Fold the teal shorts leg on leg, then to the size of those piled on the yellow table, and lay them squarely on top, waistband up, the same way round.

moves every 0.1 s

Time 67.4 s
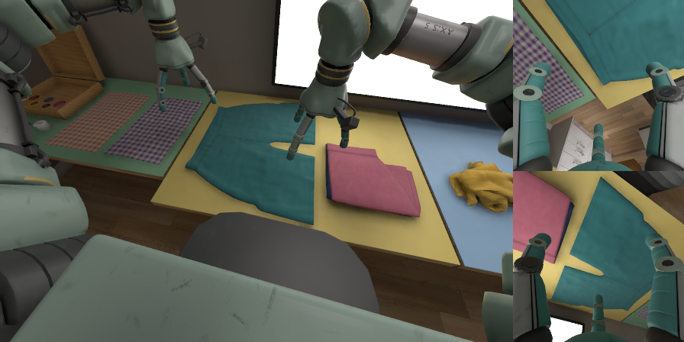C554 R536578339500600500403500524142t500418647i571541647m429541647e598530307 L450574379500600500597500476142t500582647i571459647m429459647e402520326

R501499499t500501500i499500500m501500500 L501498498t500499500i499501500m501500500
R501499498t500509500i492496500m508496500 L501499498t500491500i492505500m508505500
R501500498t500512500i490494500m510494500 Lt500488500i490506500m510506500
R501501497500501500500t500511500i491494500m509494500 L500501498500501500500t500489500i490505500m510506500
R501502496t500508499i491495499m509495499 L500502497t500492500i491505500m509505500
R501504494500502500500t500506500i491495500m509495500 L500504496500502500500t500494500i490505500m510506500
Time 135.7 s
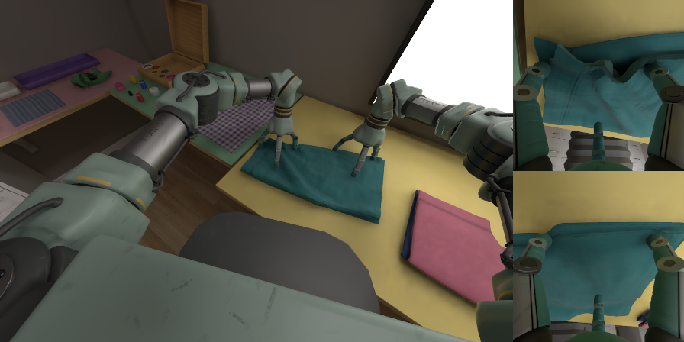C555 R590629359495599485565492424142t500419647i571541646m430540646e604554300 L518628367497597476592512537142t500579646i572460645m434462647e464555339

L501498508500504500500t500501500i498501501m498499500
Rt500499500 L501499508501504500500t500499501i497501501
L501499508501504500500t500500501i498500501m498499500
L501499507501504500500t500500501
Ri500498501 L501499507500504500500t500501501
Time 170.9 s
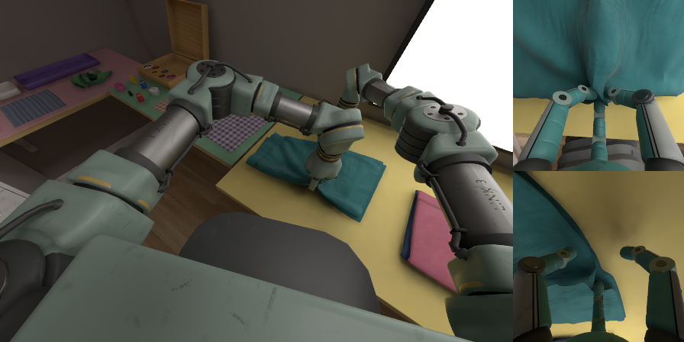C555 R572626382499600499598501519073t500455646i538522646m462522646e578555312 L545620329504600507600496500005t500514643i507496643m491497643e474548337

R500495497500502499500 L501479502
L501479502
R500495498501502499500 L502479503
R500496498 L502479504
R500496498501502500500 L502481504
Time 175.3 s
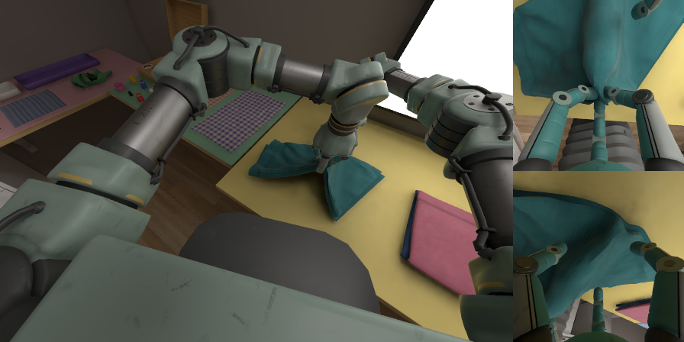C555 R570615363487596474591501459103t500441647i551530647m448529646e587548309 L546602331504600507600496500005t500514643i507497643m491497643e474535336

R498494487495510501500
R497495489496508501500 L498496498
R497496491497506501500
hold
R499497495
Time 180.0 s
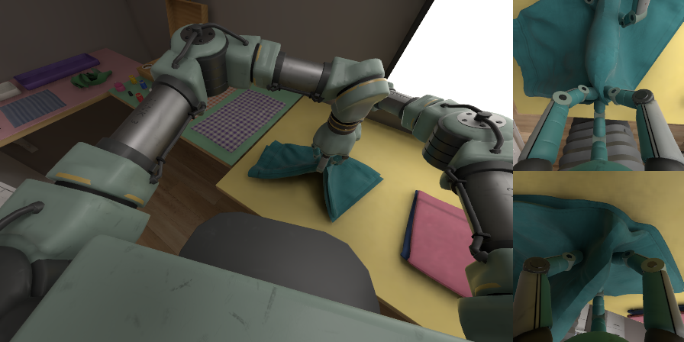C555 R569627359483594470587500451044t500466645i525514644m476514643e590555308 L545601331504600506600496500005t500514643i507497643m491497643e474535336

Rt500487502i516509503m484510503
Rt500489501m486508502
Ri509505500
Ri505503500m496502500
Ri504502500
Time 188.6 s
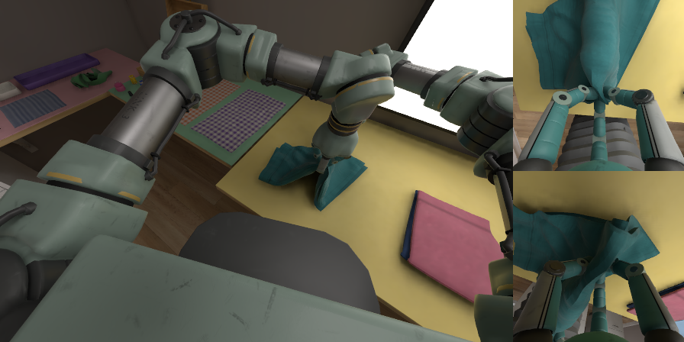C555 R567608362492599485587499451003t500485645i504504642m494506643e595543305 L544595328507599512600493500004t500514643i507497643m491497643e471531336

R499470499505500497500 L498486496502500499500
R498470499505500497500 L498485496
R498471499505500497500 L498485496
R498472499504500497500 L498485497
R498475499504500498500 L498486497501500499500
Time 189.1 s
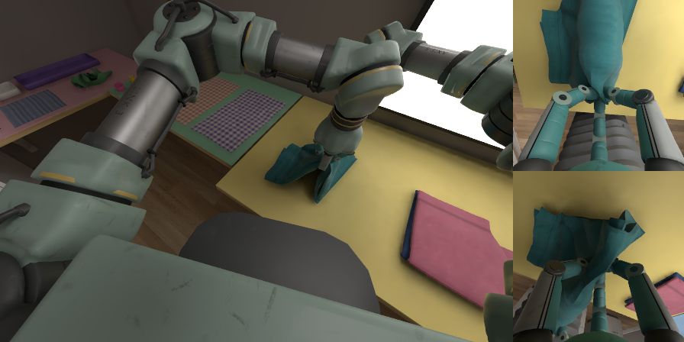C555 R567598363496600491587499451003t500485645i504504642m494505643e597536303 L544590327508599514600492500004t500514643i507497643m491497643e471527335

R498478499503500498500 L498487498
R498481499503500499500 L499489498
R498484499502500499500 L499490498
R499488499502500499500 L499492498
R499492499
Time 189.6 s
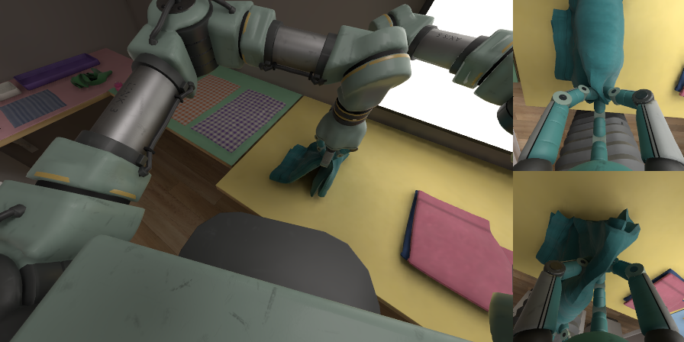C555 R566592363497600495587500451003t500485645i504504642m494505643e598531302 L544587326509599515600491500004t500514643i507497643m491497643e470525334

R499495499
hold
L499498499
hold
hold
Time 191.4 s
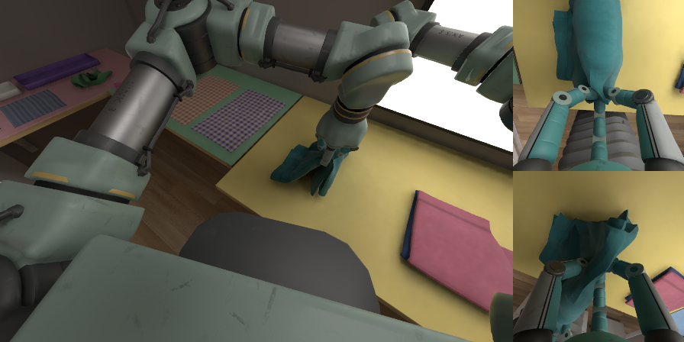C555 R566591363497600495585500448003t500485645i504504642m494505643e598530302 L543586326509599515600491497004t500514643i507497643m491497643e470524334

R499488499 L499489499
R499486499 L499486499
R499483498 L499483499
R499481498i478486481 L499480499
R499477498 L499478499e499491497
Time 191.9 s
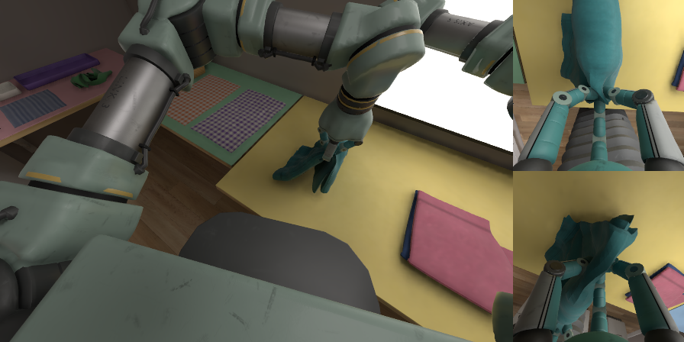C555 R566586363497600495585500447003t500485645i504504642m494505643e597528301 L544581326509599514600491496004t500514643i507497643m491497643e470521333

R499475499 L498475499e499490497
R500472499500502500500e493491501 L497473501501502500500
R502471499500505500500e494490499 L495471503501505500500
R504470500501508500500 L494471506501508501500
R505472500501510501500 L493472509501510501500
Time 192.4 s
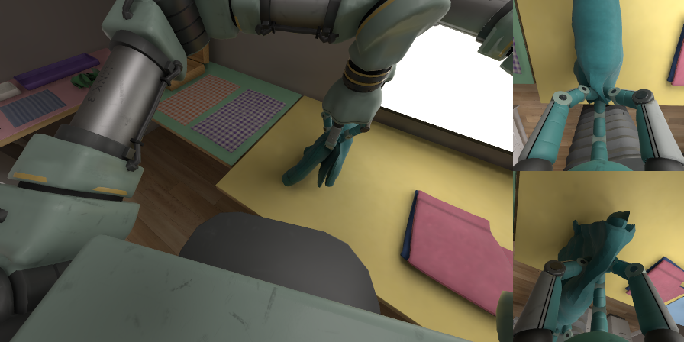C555 R567576363497600496582500443003t500485645i504504642m495505643e596523300 L543571328510598515599492491004t500514643i506497643m491497643e468515332

R506473500501512501500 L492473511501512501500
R507475500501513501500 L491475513501513501500
R508477499501515501500 L490477515501514501500
R508479499501516501500 L490479517501515501500
R508481499501517501500 L490481518501517502500
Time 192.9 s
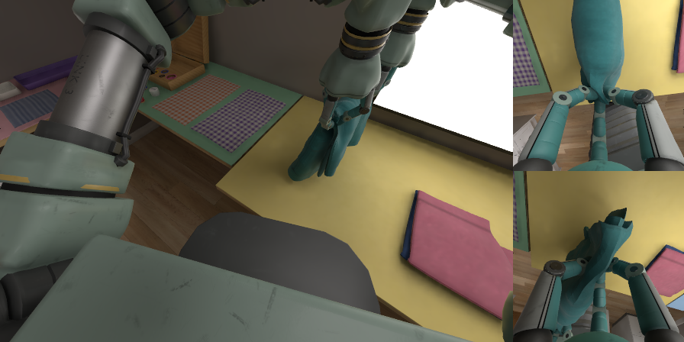C555 R570567364495600498570502429003t500485645i505504642m495505643e596518299 L540562333511598514596493473004t500514643i506497643m491497643e464510330

R508483499501517501500 L490484519502518502500
R508486498502518501500 L490487520502518502500
R508488497502519501500 L490489521502519501500
R507491497502519501500m523484480 L491492522502519501500
R507494497502520501500 L491494523502520501500
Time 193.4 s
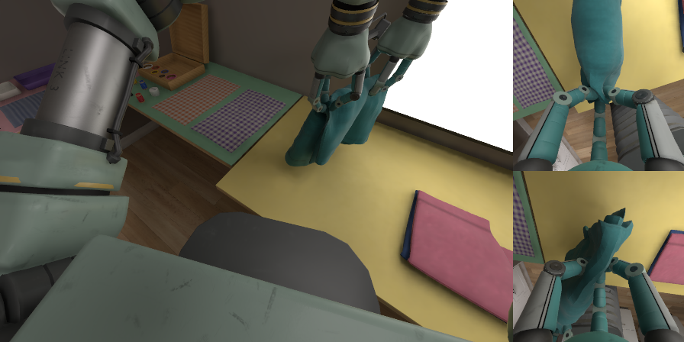C555 R574563364493600501551505414003t500485645i505504642m495505643e598517297 L537558342512598513587496450004t500514643i506497643m491497643e460507330

R506496497502520501500 L492496524502520501500
R505497496502520501500 L493497525502520501500
R504498495502520501500 L494498525502520501500
R504498495502520501500 L494499525503520500500
R503498495503519500500 L495499524503519500500
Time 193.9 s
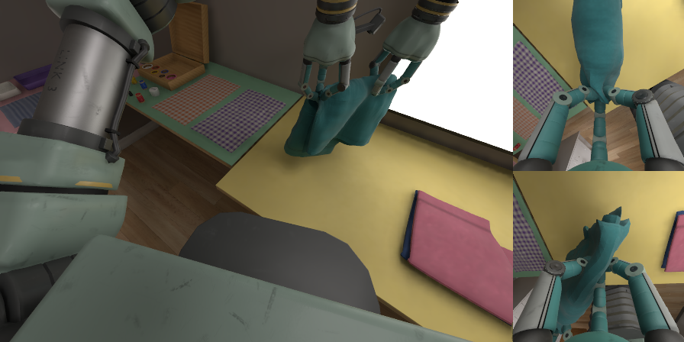C555 R576563363493600506527508404003t500485645i505504642m495505643e603518294 L535558351515598512571498429004t500514643i506497642m490497643e457508330

R503498495503519500500 L495499524503519500500
R502498495502519500500 L496498524502518500500
R501499495502518500500 L497498523502518500500
R500498496502517500500 L498498522502517500500
R499498496502516500500 L498499520503517500500
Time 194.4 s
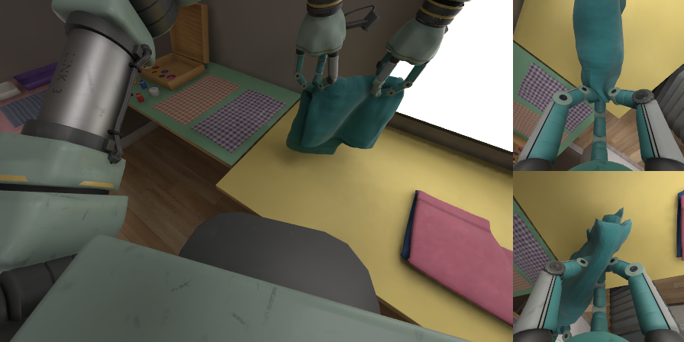C555 R577563362495599510503511401003t500485645i505504642m495505643e606519292 L534558361517598511552501415004t500514643i506497642m490497643e457510331

R499498496502515500500 L499499518502515500500
R499498496502513500500 L499499516502513500500
R499498496501511500500 L499498513502511500500
R499498496501509500500 L499498511502509500500
R498498497501507500500 L499498508501507500500
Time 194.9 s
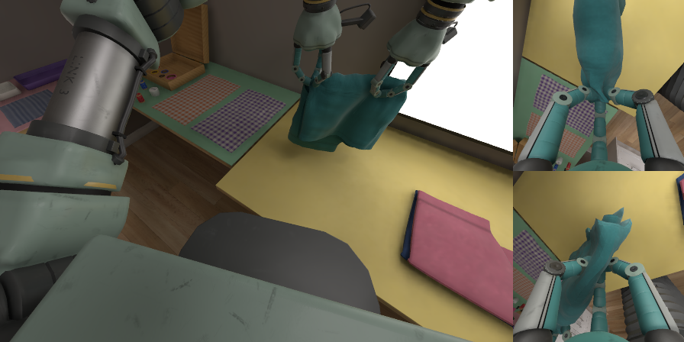C555 R577563361497599513487512402003t500485645i505504642m495505643e608519290 L534558367519598511538503407004t500514643i506497642m490498643e458511332

R498498497501506500500 L499499506501506500500
L499499504
R499498498500504500500 L499499503501503500500
L499498502500502500500
L499498501
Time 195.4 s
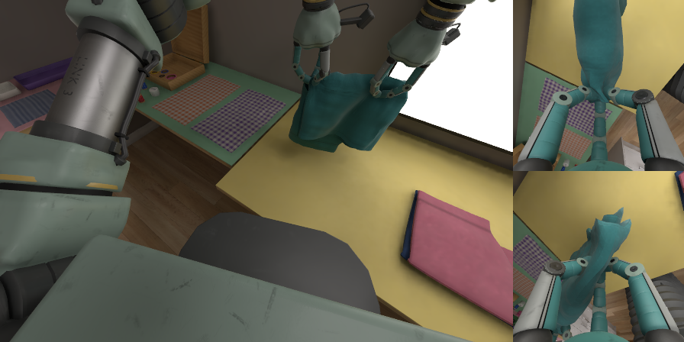C555 R577563361497599514482513402003t500485645i505504642m495505643e608519290 L534558369520598510533503406004t500514643i506497642m490498643e460511332

L499498500500501500500
hold
hold
hold
hold
hold
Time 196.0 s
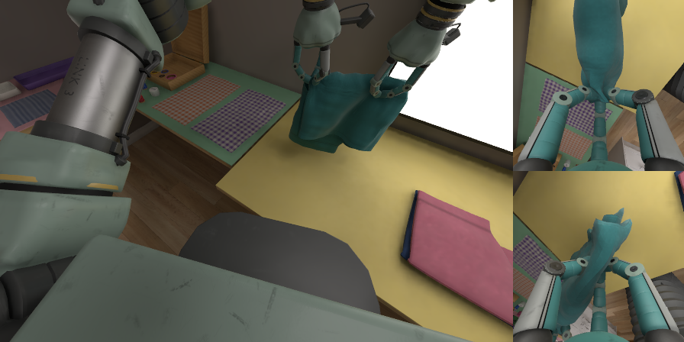C555 R577563361497599513482513403003t500485645i505504642m495505643e608519290 L534558369520598510532503405004t500514643i506497642m490498643e460511332

L497499498
hold
hold
hold
hold
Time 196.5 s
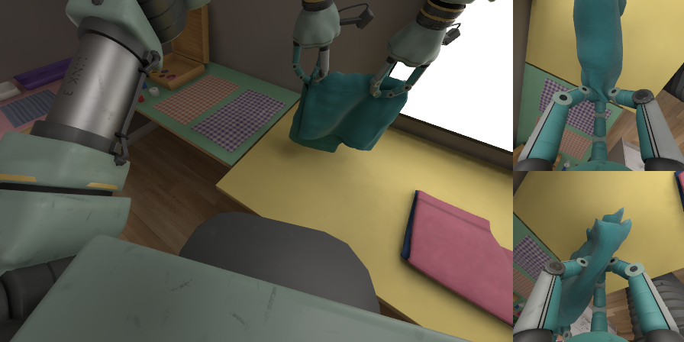C555 R577563361497599513482513403003t500485645i505504642m495505643e608519290 L534558369520598510532503405004t500514643i506497642m490498643e460511332

hold
hold
hold
hold
hold
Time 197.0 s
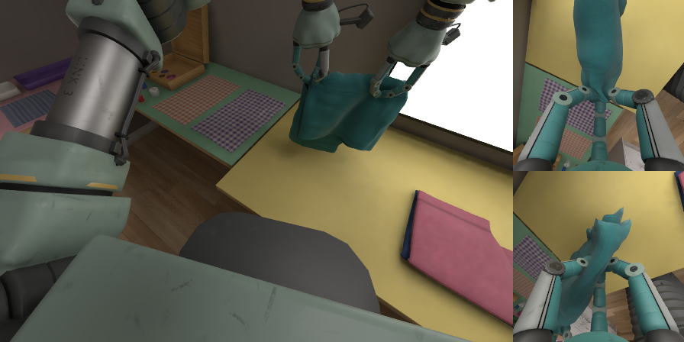C555 R577563361497599513482513403003t500485645i505504642m495505643e608519290 L534558369520598510532503405004t500514643i506497642m490498643e460511332

hold
hold
B499499499
B496492491
R499498498 L499498498 B489481479
B482469465
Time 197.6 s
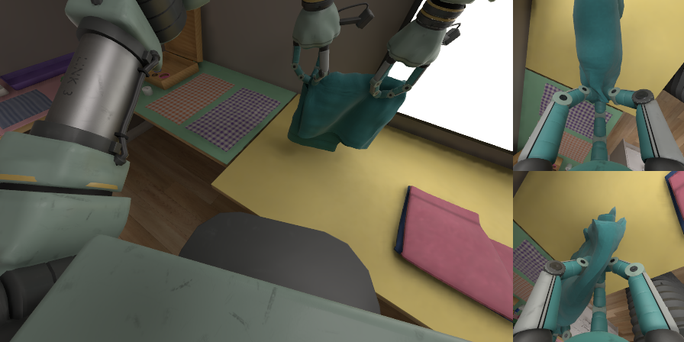C555 R581563356498599513480512403003t500485645i505504642m495505643e611519285 L538558365521597509530502405004t500514643i506497642m490498643e462511329

B475459454
B470451444
B465446438
B463444434
B464444434
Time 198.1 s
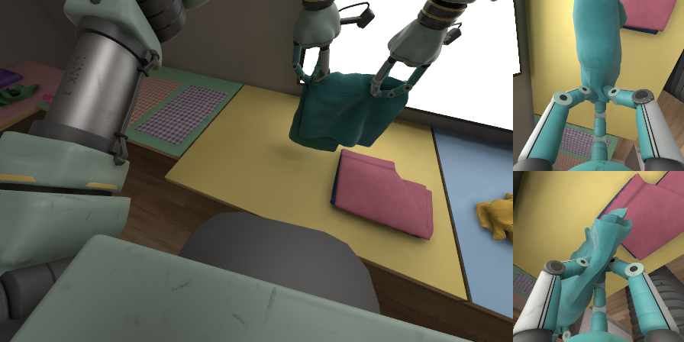C554 R580560350497599514479513403003t500485645i505504642m495505643e605517284 L537555360520598509529503404004t500514643i506497642m490498643e456509327

B466447438
B470452444
B475460453
B482469465
B489481479
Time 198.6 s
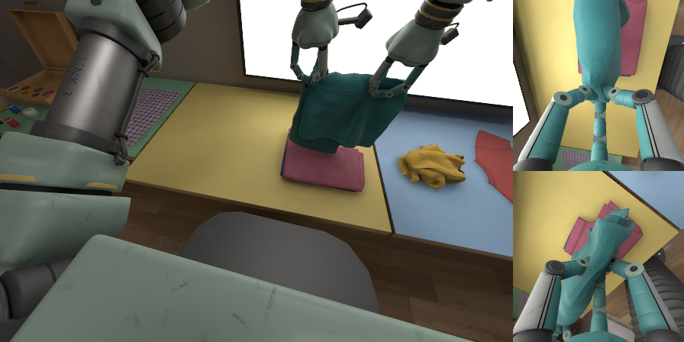C554 R576563359497599514482513403003t500485645i505504642m495505643e606519289 L533558367519598510532504405004t500514643i506497642m490498643e457512331

hold
R495499502
hold
Rt500524486
hold
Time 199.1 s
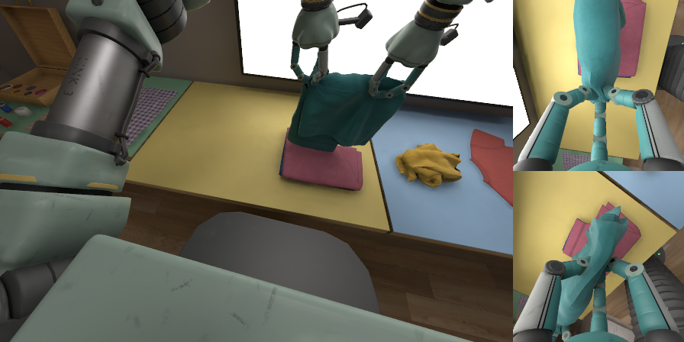C554 R579563359498599513480512403003t500485645i505504642m495505643e609519287 L536558368520598509531503405004t500514643i506497642m490498643e461512331

hold
hold
hold
hold
hold
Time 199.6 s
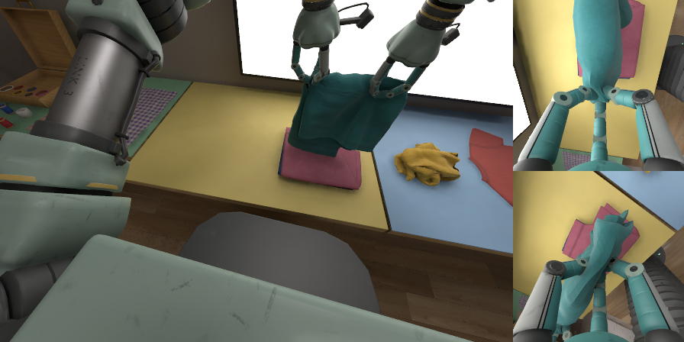C554 R577563358497599513482513403003t500485645i505504642m495505643e608519288 L534558366520598510532503405004t500514643i506497642m490498643e459511329

hold
hold
hold
hold
hold
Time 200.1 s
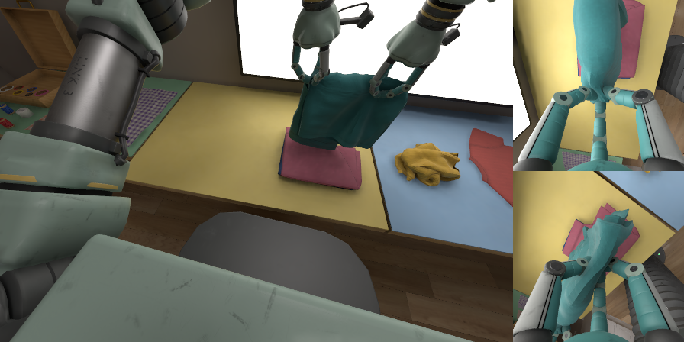C554 R577563358497599514482513403003t500485645i505504642m495505643e608519288 L534558366520598510532503405004t500514643i506497642m490498643e459511329

hold
hold
hold
hold
hold
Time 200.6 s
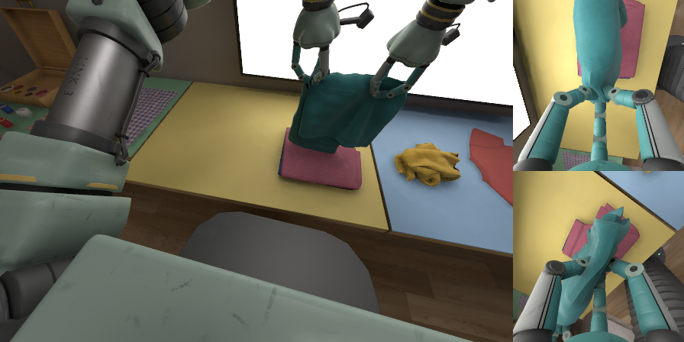C554 R577563358497599513482513403003t500485645i505504642m495505643e608519287 L534558366520598510532503405004t500514643i506497642m490498643e460511329

hold
hold
hold
hold
hold
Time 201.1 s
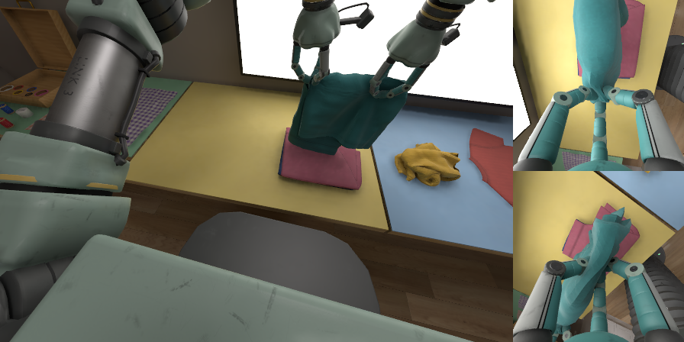C554 R577563358497599513482513403003t500485645i505504642m495505643e608519287 L534558366520598510532503405004t500514643i506497642m490498643e460511329

hold
hold
hold
hold
hold
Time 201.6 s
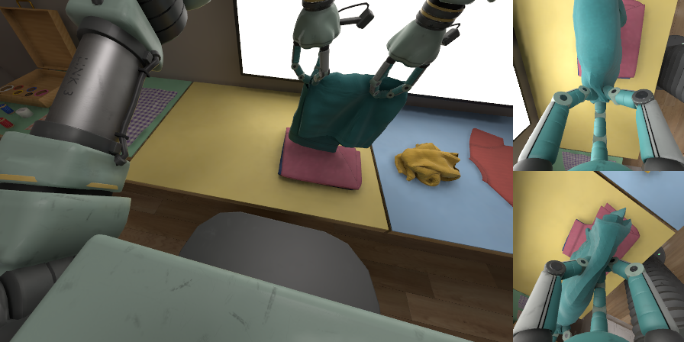C554 R577563358497599513482513403003t500485645i505504642m495505643e608519287 L534558366520598510532503405004t500514643i506497642m490498643e460511329

hold
hold
hold
hold
hold
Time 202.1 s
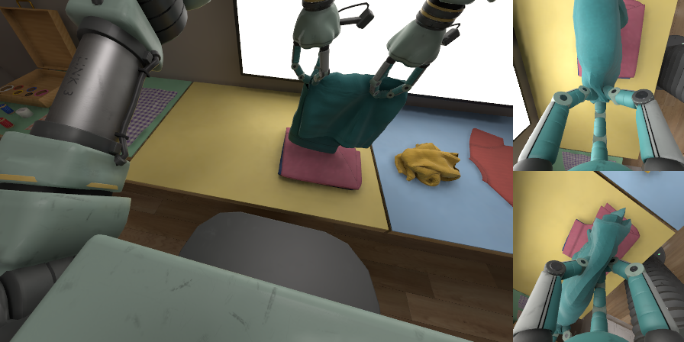C554 R577563358497599513482513403003t500485645i505504642m495505643e608519287 L534558366520598510532503405004t500514643i506497642m490498643e460511329

hold
hold
hold
hold
hold
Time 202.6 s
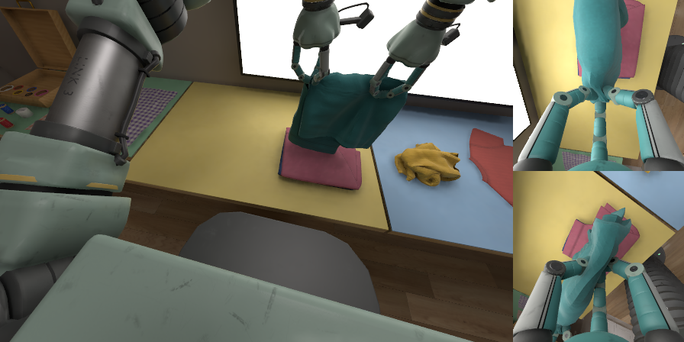C554 R577563358497599513482513403003t500485645i505504642m495505643e608519287 L534558366520598510532503405004t500514643i506497642m490498643e460511329

hold
hold
hold
hold
Rm523484479
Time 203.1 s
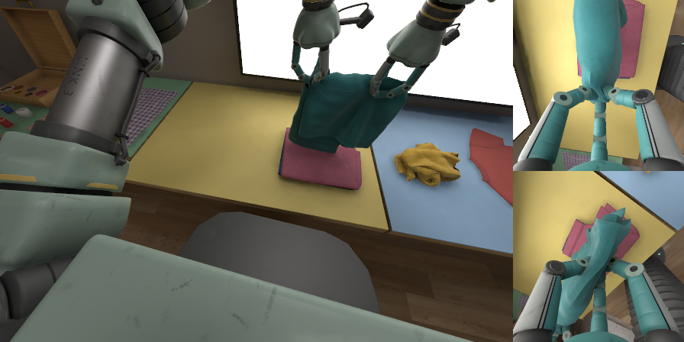C554 R577563358497599513482513403003t500485645i505504642m495505643e608519287 L534558366520598510532503405004t500514643i506497642m490498643e460511329

hold
hold
hold
R499498500 L498498500
R499498501501500500500 L498498501501500500500
R499498504502500499500 L498498503502500500500
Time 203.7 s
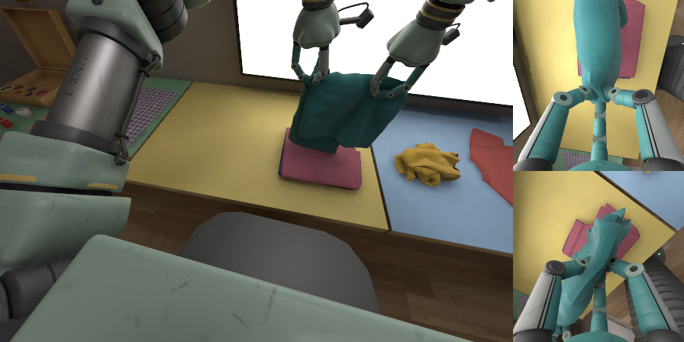C554 R577563358497599514482513403003t500485645i505504642m495505643e608519288 L534558366520598510532503405004t500514643i506497642m490498643e460511329

R499497506503500499500 L499497506503500499500
R500496510504500499500 L499497509505500499500
R500496513505500499500 L499497512506500499500
R501496517507500499500 L499497516507500499500
R501496520508500498500 L500497519508500498500
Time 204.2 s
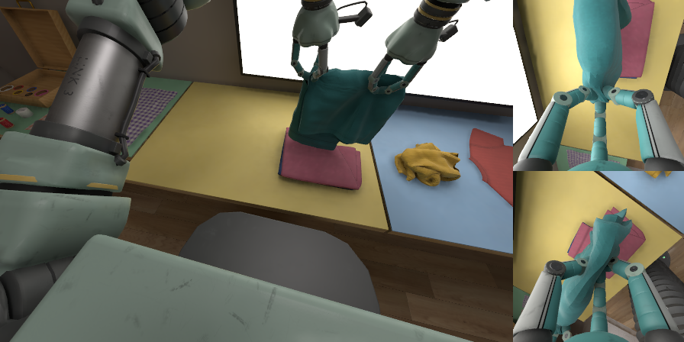C554 R577562362498598518482517403003t500485645i505504642m495505643e607520289 L534557370520597515532508406004t500514643i506497642m490498643e460511329

R502496524510500498500 L501497522509500498500
R502495527511500498500 L501497525511500498500
R503496529512500498500 L501497526512500498500
R503496529512500498500 L502497527512500498500
R504498529512501497500 L503498528512500497500
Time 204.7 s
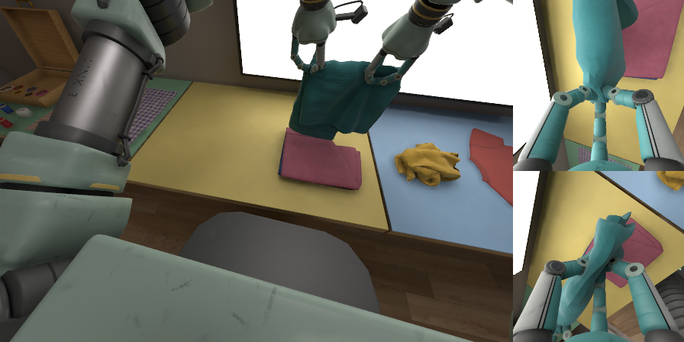C554 R578561372500595530483530406003t500485645i505504642m495505643e605522291 L535557379522594527533519407004t500514643i506497642m490498643e460513329

R505498529513501497500t500524485 L503498528512500497500
R505498530513500497500 L503500528512500497500
R505499530513500498500 L504500527512500498500
R505500529512500498500 L504502527512500498500
R506501529512500498500 L505502527512500498500
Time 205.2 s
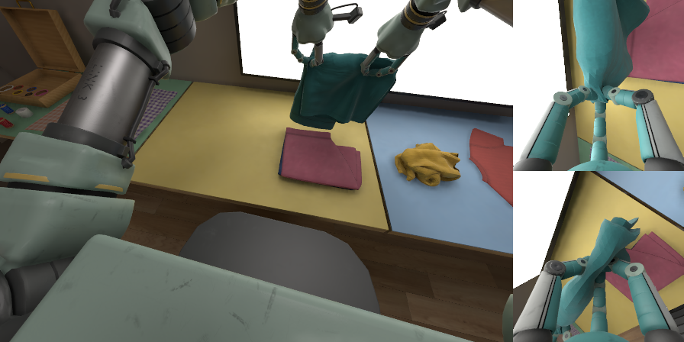C554 R581561386503589546483546413003t500485645i505504642m495505643e603525294 L537557392526587542533533412004t500514643i506497642m490498643e462515330

R505502527511500498500 L504503525511500498500
R505502525510500497500 L504504523510500498500
R504502521509500498500 L503504519509500498500
R503502518508500498500 L502503517508500498500
R503501514507500499500 L501502513506500499500
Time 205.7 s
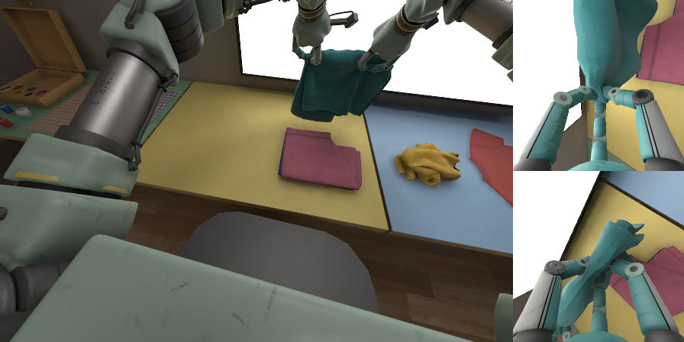C554 R583563396506582557485557419003t500485645i505504642m495505643e601529296 L539559402528581552534543416004t500514643i506497642m490498643e464519331

R502501511505500499500 L501501510505500499500
R501500507504500499500 L500501507
R501500504 L500500504503500499500
R500500501 L499501501
R499501499 L498501498
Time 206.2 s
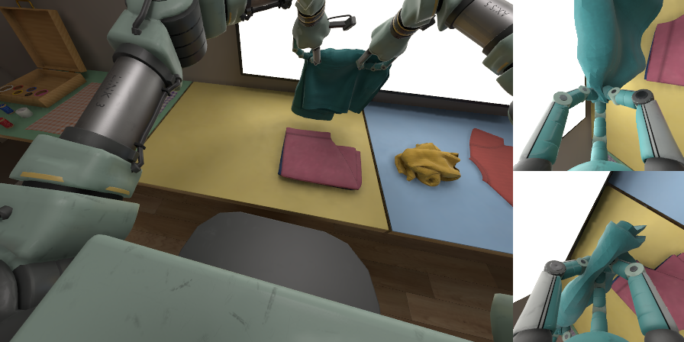C554 R584564400506579561485561422003t500485645i505504642m495505643e600531297 L540560405528578556535546418004t500514643i506497642m490498643e465521332

R498503497502500500500 L498504496
R498506495 L497507495502500500500
R498510493502500500500 L497511493
R498514491502500500500 L497514491502500500500
R497516489502500499500 L497516489502500500500
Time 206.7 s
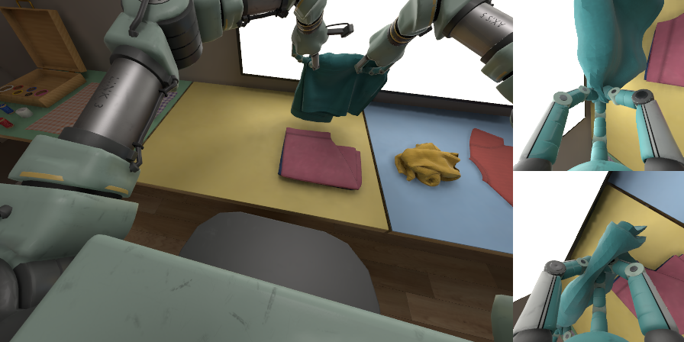C554 R584566399506578562485562423003t500485645i505504642m495505643e603534296 L540562404529577557535547419004t500514643i506497642m490498643e462522333

R497517488502500499500 L496517488502500499500
R497516487502500499500 L496517487503500499500
R496516486502500500500 L495517486
R496516485502500500500 L495516485
R496515485502500500500 L495516485502500500500
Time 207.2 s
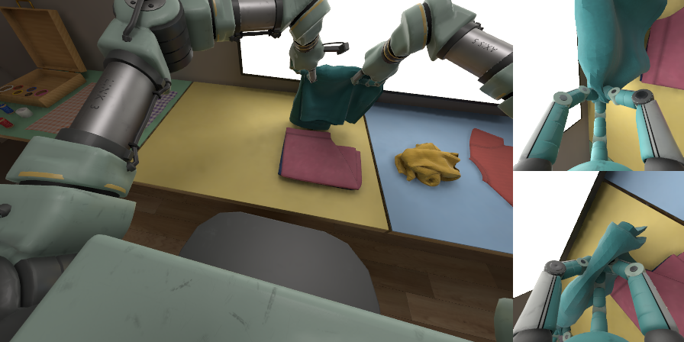C554 R583574395507576564486565425003t500485645i505504642m495505643e608538293 L539570400529575560535550421004t500514643i506497642m490498643e457524334

R496515485502500500500 L496515484
R496514485502500500500 L496514484502500500500
R496511486502500500500 L496512486
R497508487 L496510487
R497506490501500499500 L497507490501500499500
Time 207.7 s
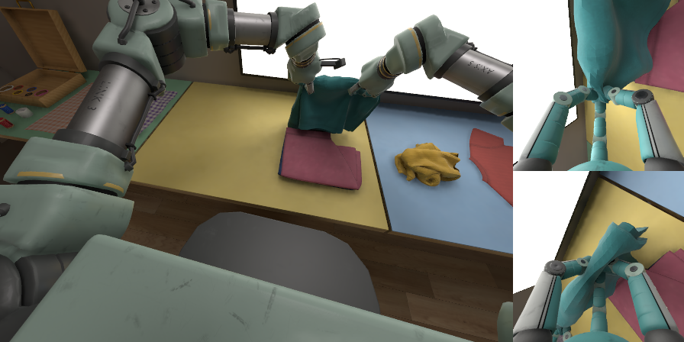C554 R582579390507575566486566426003t500485645i505504642m495505643e613542290 L538576395529574561535551421004t500514643i506497642m490498643e454526335

R498503493 L497504493
hold
R499499497
R499499498
hold
hold
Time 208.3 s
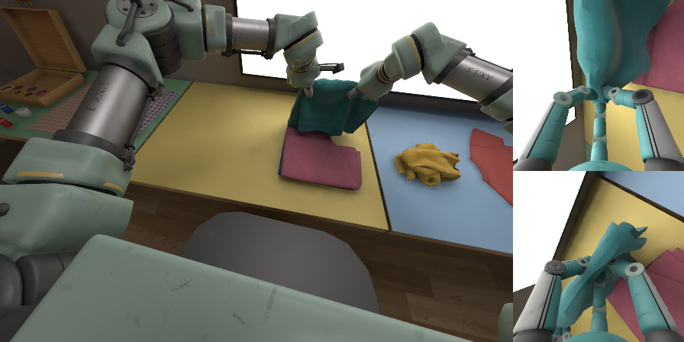C554 R581581388508575566486567427003t500485645i505504642m495505643e614542289 L537577393530573561535551422004t500514643i506497642m490498643e453526335

hold
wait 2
R499498498500501499500 L499498498500499501500
R498498498499502498500 L499498497499499501500
R498497497497503497500 L499498497498499502500
R498498496495504496500 L498498496497499502500
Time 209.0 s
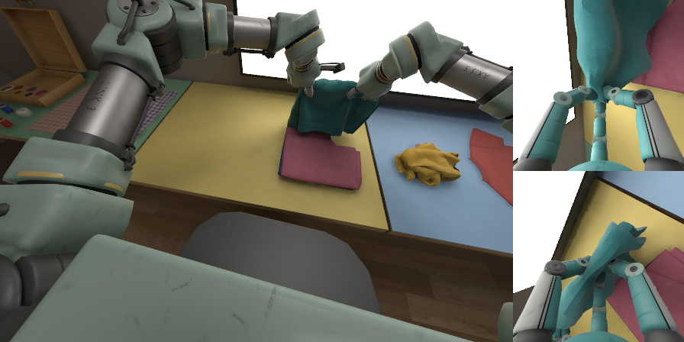C554 R581581388510575565486566426003t500485645i505504642m495505643e613542290 L537577393528574561535551421004t500514643i506497642m490498643e453526335

R498498496494505495500 L498498496496499502500
R497498495494505495500 L498498495495499502500
R497498495494505494500 L498498495495499503500
R497498495493505494500 L498498496495499503500
R497498495493506494500 L498498495495499503500
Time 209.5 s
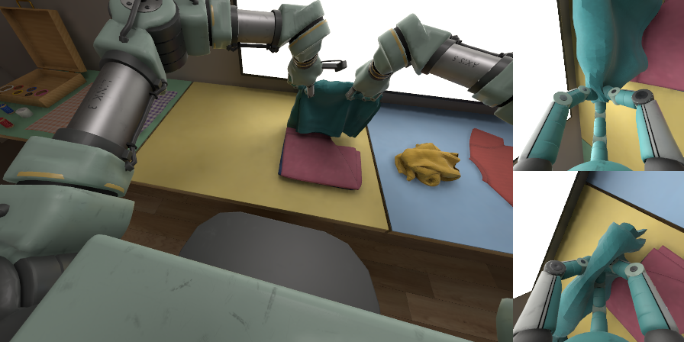C554 R581581386520580557486560421003t500485645i505504642m495505643e609537293 L537577391525579556535547419004t500514643i506497642m490498643e455524334

R498498496494505494500 L498498496495499502500
R498498496495505495500 L498497497496499502500
R499498497496503496500
R498498497 L499498498498499501500
hold
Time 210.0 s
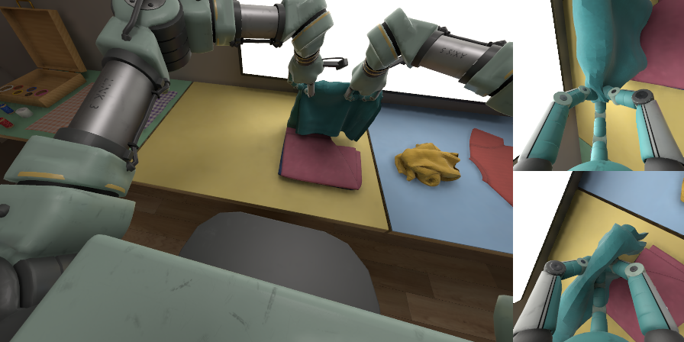C554 R581581385527582551485556419003t500485645i505504642m495505643e604534296 L537577391523582552535543417004t500514643i506497642m490498643e457524334

R499498498499501499500
hold
hold
hold
hold
hold
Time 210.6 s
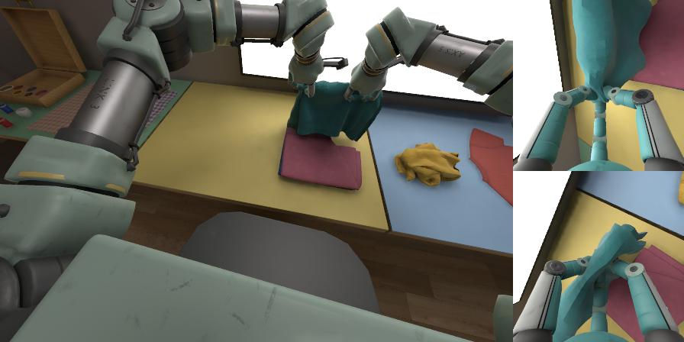C554 R581581385528582550485555418003t500485645i505504642m495505643e603533296 L537577391523582552535543417004t500514643i506497642m490498643e458524334

hold
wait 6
R500499498 L498499498
R500500498 L498500498
R500502498 L498502498
R499504498 L498504498
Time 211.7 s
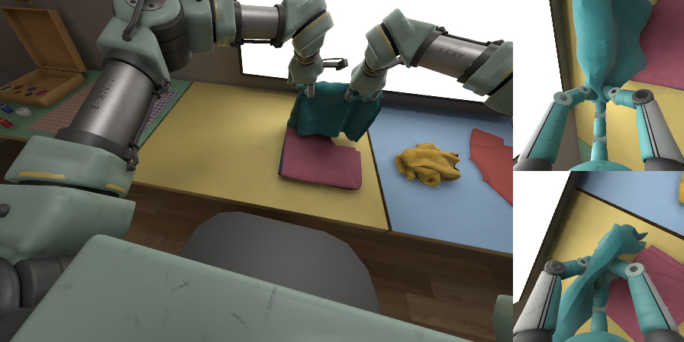C554 R581582385527582550485556418003t500485645i505504642m495505643e603534296 L537578391523582552535543417004t500514643i506497642m490498643e457524334

R499506497 L498506497
R499509497 L498508496
R499511495 L498511495
R499513494 L498513494
R498514493 L497515493
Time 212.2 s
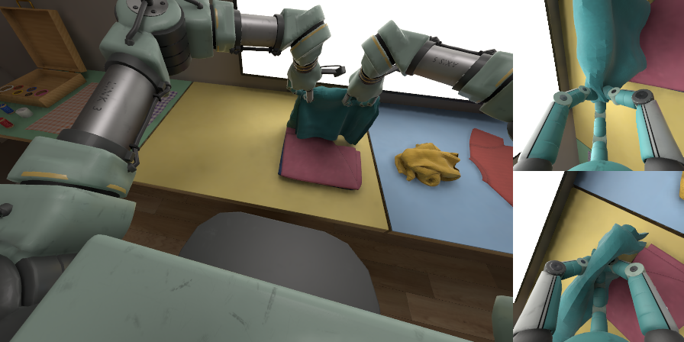C554 R580586384528582550485556418003t500485645i505504642m495505643e604536296 L537582389523582552535543417004t500514643i506497642m490498643e457526335

R498515492 L497516492
R497516489 L496516490
R497516487 L496516488
R496516484 L496515485e496511503
R496515483499500500500 L495515483499500501500e496512503
